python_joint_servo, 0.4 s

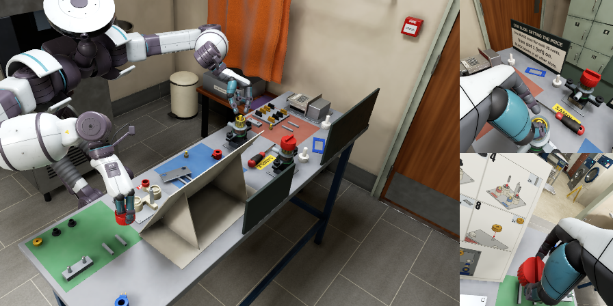R joints 129 75 -82 117 61 -89 71, 702 -443 133, 0 -1 -100, 85 -53 1, 32, tips 22 22 153, 22 93 154, 9 55 78. L joints 126 59 -79 124 54 -86 123, 753 200 171, 38 -42 -83, -68 -73 6, 10, tips 22 -36 153, 24 -76 155, 9 -55 82. Torso joints 327. Base. Camera 1272 -976 915, -34 72 -60, 88 47 6
right.servo_j([2.249, 1.309, -1.439, 2.039, 1.060, -1.556, 1.238])
right.gripper.move(0.032)
right.move_thumb(0.022, 0.022, 0.153)
right.move_index(0.022, 0.093, 0.154)
right.move_middle(0.009, 0.055, 0.078)
left.servo_j([2.195, 1.022, -1.374, 2.163, 0.944, -1.506, 2.150])
left.gripper.move(0.010)
left.move_thumb(0.022, -0.036, 0.153)
left.move_index(0.024, -0.076, 0.155)
left.move_middle(0.009, -0.055, 0.082)
torso.move(0.327)
base.move(0.000, 0.000, 0.000)

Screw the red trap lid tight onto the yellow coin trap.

right.servo_j([2.300, 1.176, -1.414, 2.124, 1.144, -1.596, 1.224])
right.gripper.move(0.017)
right.move_thumb(0.022, 0.029, 0.152)
right.move_index(0.023, 0.086, 0.154)
left.servo_j([2.205, 1.205, -1.359, 2.191, 1.000, -1.415, 1.996])
left.gripper.move(0.013)
left.move_thumb(0.022, -0.034, 0.153)
left.move_index(0.023, -0.082, 0.155)
left.move_middle(0.009, -0.054, 0.088)
torso.move(0.326)
